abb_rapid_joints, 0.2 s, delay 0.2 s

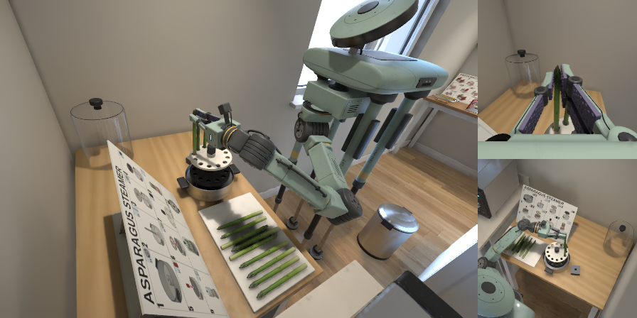R joints -71 75 59 107 -140 -56 -136, 719 -31 1122, 28 -96 -6, -96 -28 2, 10. Torso joints 604. Base. Camera 925 543 1423, -45 -67 -59, -87 47 12
MoveAbsJ [-70.9,74.6,59.2,106.8,-140.0,-56.0,-136.2], vmax, fine, tool0;
g_MoveTo 10.0;
Set_torso [604.0];
Set_base [0.0,0.0,0.0];

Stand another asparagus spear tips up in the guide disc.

MoveAbsJ [-73.2,69.3,63.7,108.7,-137.6,-56.4,-132.1], vmax, fine, tool0;
g_MoveTo 7.5;
Set_base [0.1,0.0,0.0];
